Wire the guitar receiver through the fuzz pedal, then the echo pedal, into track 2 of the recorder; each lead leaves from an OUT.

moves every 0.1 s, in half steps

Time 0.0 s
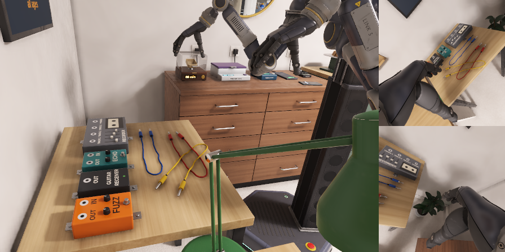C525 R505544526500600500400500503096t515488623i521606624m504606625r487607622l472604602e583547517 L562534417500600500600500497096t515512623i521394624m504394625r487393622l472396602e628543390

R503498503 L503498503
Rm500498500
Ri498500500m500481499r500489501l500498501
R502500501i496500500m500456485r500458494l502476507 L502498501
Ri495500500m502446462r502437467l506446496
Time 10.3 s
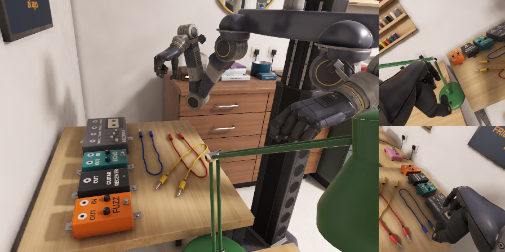C525 R483563485495595470433474430022t516521606i517572608m506543574r490540566l479539560e518595531 L556563365471595509593526527022t516479606i516427608m506457574r490460566l479461559e644580377

R488500514500504500500t501505500i501495500e504498510 L503524508502500501500t501495500i501505500
R471498527500506500500e509492525 L504548517507498505500
R467496538500508500500e511486535 L498554525512496512500i501505500e475566600
R467494543500512500500t500501500i500498499e514484540 L493550532517496516500t500498500i500503500e466562614
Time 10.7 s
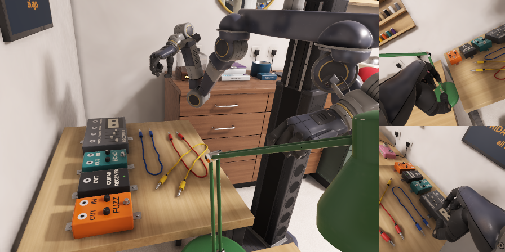C525 R477562492494595470429474434015t517526606i518568607m506543574r490540566l479539560e519593536 L555573369465592516591529531015t517474606i518433608m506457574r490460566l479461559e640591391

R470492542500512500500t500506498i501493497m500500498r500500498l500500498e515482541 L493550532519494517500e432566626
R476492538499510502500t500499500i500498500m500500501r499500500l500499500e513486531 L490542530518496514500
R482494532499510502500t500504499i500495499m500500498r500500498l500500499e508492518 L486528529514498512500t500498499i501505498m500500499r500500499e423534585
R487494525500510500500t500498501i499504502m500500501r500500501l500500501 L485520526511498509500t500499500i500501500m500499500r500500501e463510567
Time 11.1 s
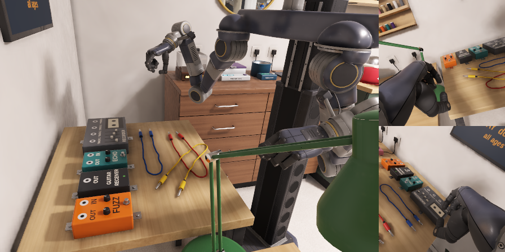C525 R471561499491595470424474440009t517529605i518563606m506543573r490540565l478539559e521590543 L552580376454585526586535537011t517472606i518436607m506457574r490460565l479461559e624602415

R491492527500508500500t500498501 L485516526511496509500t500497499i500503499m500500499r500500499e515488556
R493492527500508500500 L487518527513498510500t500500501i499498501m500500501r500500501e555472551
R491492527500508500500 L486518529513498510500e568462546
R490494530500512500500 L476520538515496511500e579450539
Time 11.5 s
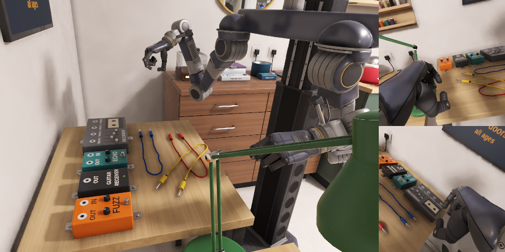C525 R469559505489595471420474445014t517526606i517567608m506543574r490540566l478539560e521588545 L547584383448579533583537543011t517472607i517435608m506456575r490460566l479461559e632597426

R491502542500520500500 L456524559518496514500t500501500i500499500e598432526
R492510544500522500500 L438524580522496514500e584436511
R498520532502516501500 L430520590521496511500e543464501
R501524513502510501500 L425516592517498507500
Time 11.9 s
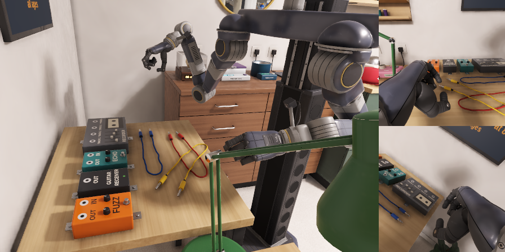C525 R467563514485595473414474457014t517526606i517567608m506543574r490540566l478539560e525590544 L533589401441568543578536551012t517472607i517434608m506456575r490460566l479461559e648586429

R501516503 L423512591512500503500
L420508592508502501500
L420506592505504498500
L418504592502504494500
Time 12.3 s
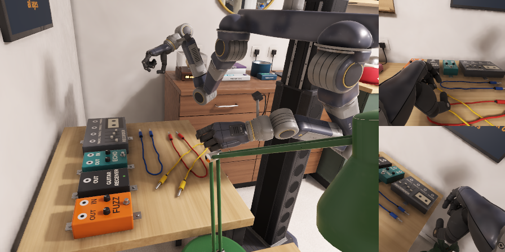C525 R467564514485595473413474457014t517526606i517567608m506543574r490540566l478539560e527592542 L515591422442566548579533551012t517472606i517434608m506456575r490460566l479461559e639593427

L419506590501504492500
L419510590498506488500
L417512589495508485500
L419514585494510484500
